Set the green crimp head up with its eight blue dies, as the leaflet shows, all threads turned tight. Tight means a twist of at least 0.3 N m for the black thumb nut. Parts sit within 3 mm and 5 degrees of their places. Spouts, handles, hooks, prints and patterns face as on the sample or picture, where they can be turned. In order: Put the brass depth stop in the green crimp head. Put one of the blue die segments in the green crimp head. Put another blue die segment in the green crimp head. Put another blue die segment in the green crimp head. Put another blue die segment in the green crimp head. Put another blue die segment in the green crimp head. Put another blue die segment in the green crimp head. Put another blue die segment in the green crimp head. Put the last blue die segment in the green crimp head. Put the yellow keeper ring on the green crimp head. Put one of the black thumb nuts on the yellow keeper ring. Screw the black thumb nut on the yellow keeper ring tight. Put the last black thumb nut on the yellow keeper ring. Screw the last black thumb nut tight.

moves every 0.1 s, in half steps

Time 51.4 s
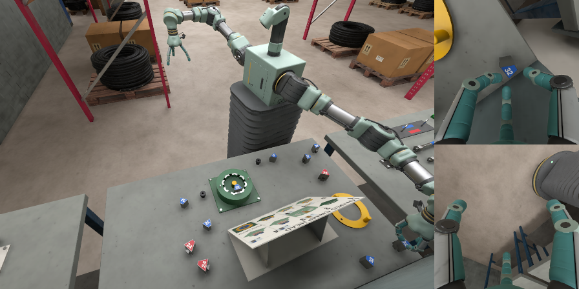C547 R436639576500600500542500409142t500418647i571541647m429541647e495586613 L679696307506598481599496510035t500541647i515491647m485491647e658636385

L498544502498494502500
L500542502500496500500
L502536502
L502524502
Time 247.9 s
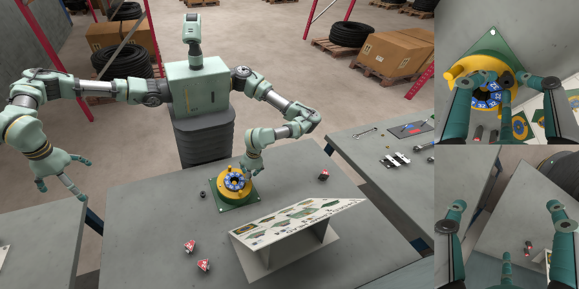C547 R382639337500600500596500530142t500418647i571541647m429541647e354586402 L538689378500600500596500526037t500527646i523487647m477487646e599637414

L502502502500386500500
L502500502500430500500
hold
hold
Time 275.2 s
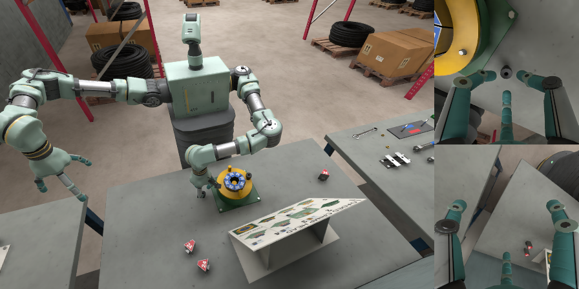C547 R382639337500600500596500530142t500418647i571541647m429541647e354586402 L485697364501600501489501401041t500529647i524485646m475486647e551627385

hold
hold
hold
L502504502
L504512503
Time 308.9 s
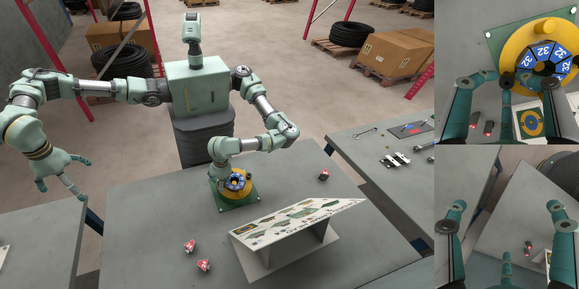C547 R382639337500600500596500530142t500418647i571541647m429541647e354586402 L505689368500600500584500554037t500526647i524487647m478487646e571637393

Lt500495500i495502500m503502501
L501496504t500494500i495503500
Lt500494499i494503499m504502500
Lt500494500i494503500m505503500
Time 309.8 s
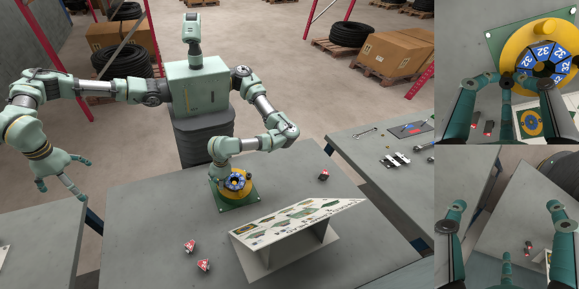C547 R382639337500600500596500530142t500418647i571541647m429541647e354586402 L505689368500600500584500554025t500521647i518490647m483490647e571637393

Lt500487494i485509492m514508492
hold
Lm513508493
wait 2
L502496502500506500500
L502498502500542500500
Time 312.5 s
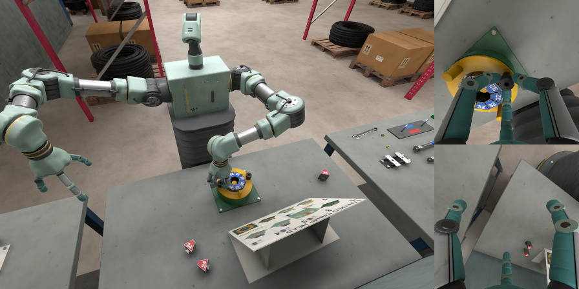C547 R382639337500600500596500530142t500418647i571541647m429541647e354586402 L505690368500600500400500491022t500519646i516490646m483491646e568607391

L502498500502654500500t500484493i483514489m520509489
L502496502500654500500t500486494i485513491m518508491
L502496502500654502500t500484493i483514490m520509489
L502498502500652502500t500483492i482514489m521510488
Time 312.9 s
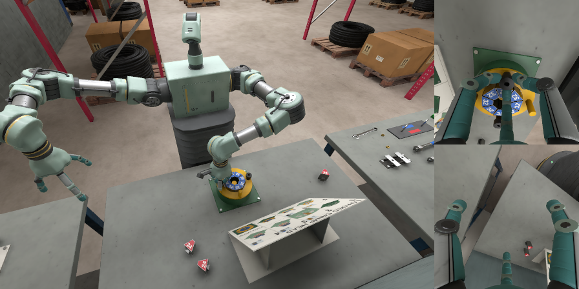C547 R382639337500600500596500530142t500418647i571541647m429541647e354586402 L505690368500600500423500564022t500519647i516490646m483491646e566603391

L502498500500652500500
L502498500500652500500
L500498502500654500500
L502498502500654500500
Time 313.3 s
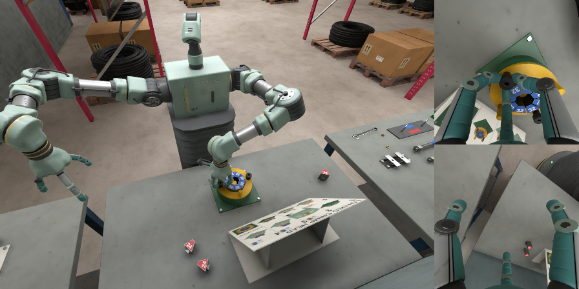C547 R382639337500600500596500530142t500418647i571541647m429541647e354586402 L505690368500600500490500600022t500519647i516491646m484491646e564600391

L502498502500646500500
L502498502500610500500
hold
hold
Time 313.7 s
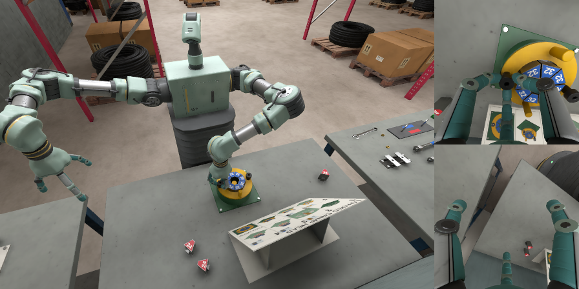C547 R382639337500600500596500530142t500418647i571541647m429541647e354586402 L505690368500600500551500586022t500519647i516490646m483491646e563597391

hold
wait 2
L502496500t500487494i486511492m516506492
Lt500496498i495504498m506502498
L502494500t500501500i501500500m499500500
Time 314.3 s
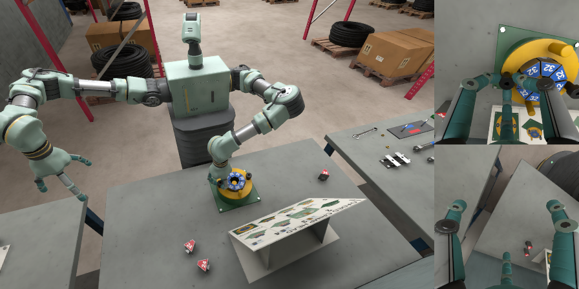C547 R382639337500600500596500530142t500418647i571541647m429541647e354586402 L505690368500600500555500584023t500520647i516490646m483491646e563597391

L502494502500498500500t500502500i502499500m498499500
L502494502500484500500t500503500i503499500m497498500
L502494502500464500500t500503500i503498500m497497500
L501494504500432500500t500505499i504498499m496497500
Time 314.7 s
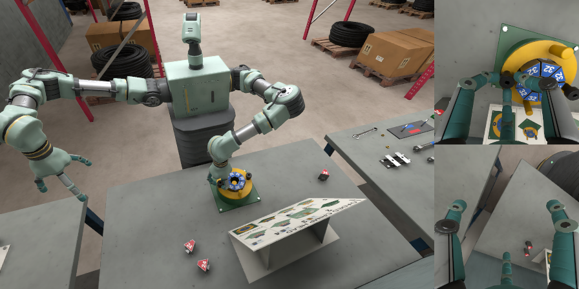C547 R382639337500600500596500530142t500418647i571541647m429541647e354586402 L505689368500600500547500588031t500524647i520488647m480489646e563597391

L501496504498406500500t500503500i504498500m497497500
L501496504498384500500
L501496504498376500500
L502496502500370500500
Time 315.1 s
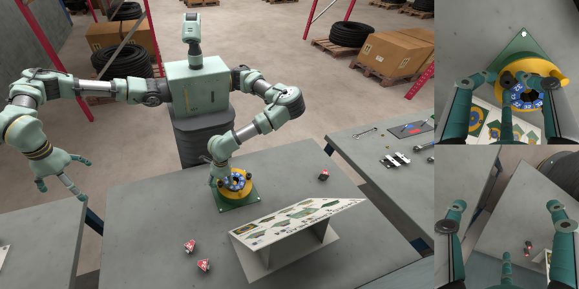C547 R382639337500600500596500530142t500418647i571541647m429541647e354586402 L505689368500600500500500600037t500526647i523487647m478487646e564598391

L502496502500370500500e511528498
L500500502500368500500
L502502502498374500500
L501502504498406500500
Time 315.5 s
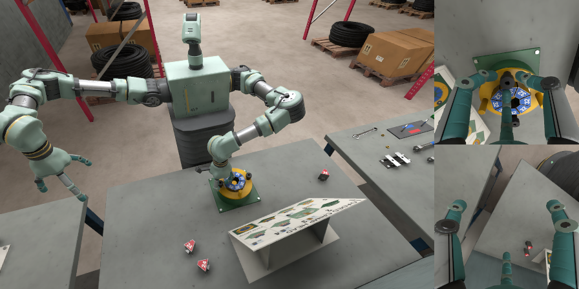C547 R382639337500600500596500530142t500418647i571541647m429541647e354586402 L505689368500600500432500574037t500526647i523487647m477487646e566602391

L501500504
L501498504500474500500
hold
hold
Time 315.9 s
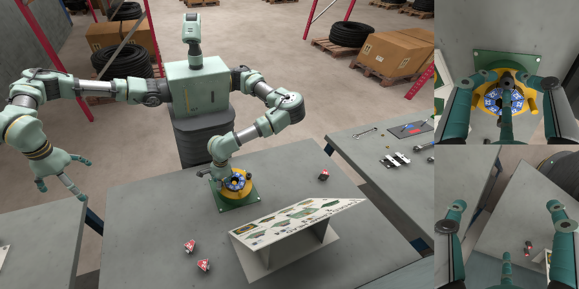C547 R382639337500600500596500530142t500418647i571541647m429541647e354586402 L505689368500600500421500561037t500526647i523487647m477487646e566603391

hold
Lt500495500i496502500m503502500
Lt500494500i496503500m504502500
Lt500494500i495503500
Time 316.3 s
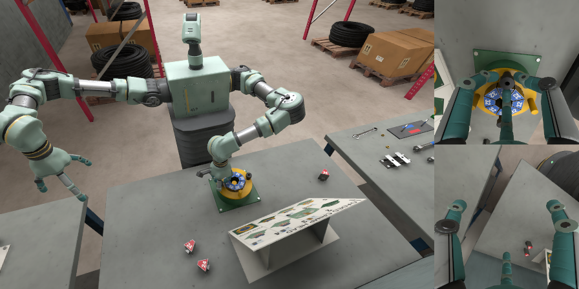C547 R382639337500600500596500530142t500418647i571541647m429541647e354586402 L505689368500600500421500561031t500523647i521488647m479488646e566603391

Lt500494500i495503500m504502500
Lt500499500i495503500m504502500
Lt500500499i495503500m504502500
Lt500494497i495503497m504503498
Lt500485494i486508492m513508493
Lt500478490i478513485m522513486
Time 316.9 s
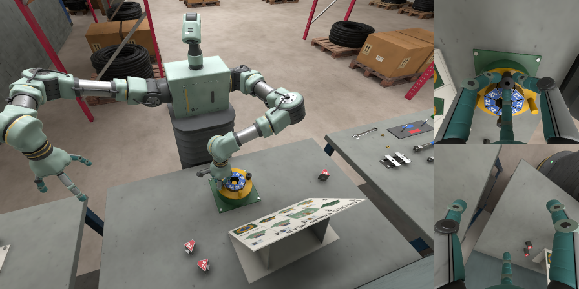C547 R382639337500600500596500530142t500418647i571541647m429541647e354586402 L505689368500600500421500561022t500519647i516491646m483490646e566603391

Lt500477488i476514483m524514484
Lt500478489i476514484
hold
Lt500479489
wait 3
L502498502
hold
L502498502500502500500
L502498502500512500500
L502498502500522500500
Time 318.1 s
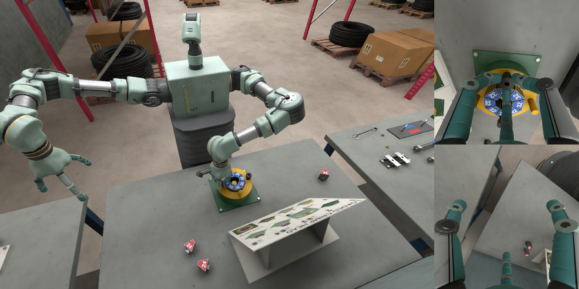C547 R382639337500600500596500530142t500418647i571541647m429541647e354586402 L505689368500600500421500562021t500518646i515491646m483491646e566604391

L502498502500530500500
L502498502498534500500
L502498502500538502500i478516485
L504498503500538502500
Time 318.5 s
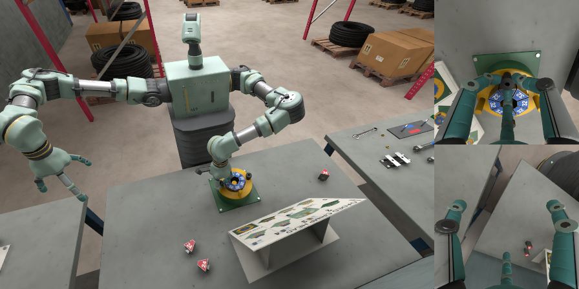C547 R382639337500600500596500530142t500418647i571541647m429541647e354586402 L505689368500600500434500575021t500518646i514489646m482492646e566603391

L504498503500538500500i480517485m526511484
L504498503500538500500
L504498503498538500500
L504498503500538500500
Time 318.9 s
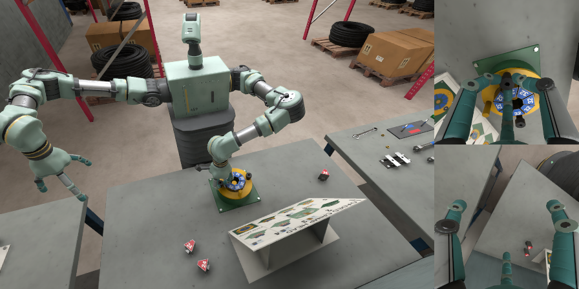C547 R382639337500600500596500530142t500418647i571541647m429541647e354586402 L505689368500600500450500586021t500519647i514489646m482492646e566602391

L504498503500538500500i481518485m527510484
L504498503500538500500
L504498503498538500500
L504498503498540500500i481519485m527509484
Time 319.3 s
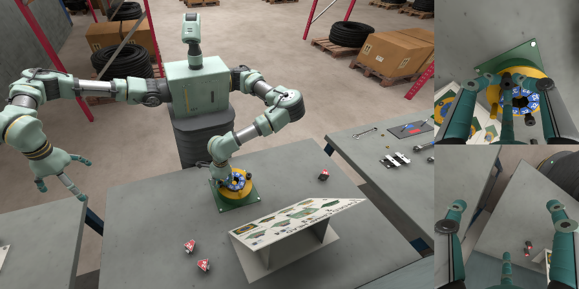C547 R382639337500600500596500530142t500418647i571541647m429541647e354586402 L505689368500600500467500594021t500519647i514489646m482492646e565601391

L504498503498540500500
L504498501500540500500
L504498501500538500500t499479489i482520485m528508484
L504498501500538500500
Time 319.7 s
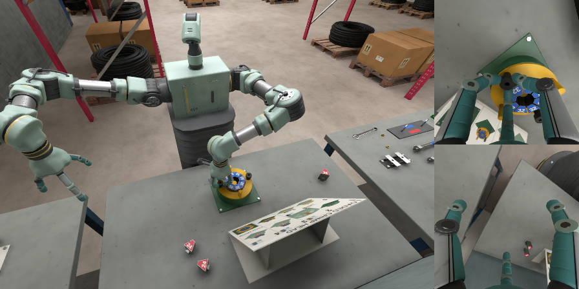C547 R382639337500600500596500530142t500418647i571541647m429541647e354586402 L505689368500600500485500599022t500519647i514489646m481493646e565600391

hold
Lt499479489i482522485m529507484
L504498501500510500500
hold
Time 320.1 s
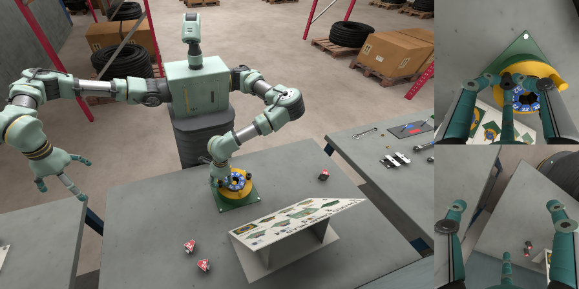C547 R382639337500600500596500530142t500418647i571541647m429541647e354586402 L505689368500600500494500600022t500519647i514489646m481493646e564600391

Lt499479489i483523485m529506484
hold
L504498501498504500500t499477488i481525483m532507482
L504498501498510500500t499475487i480526481m534508480
L504498501498518500500t499475486i479526480m534508479
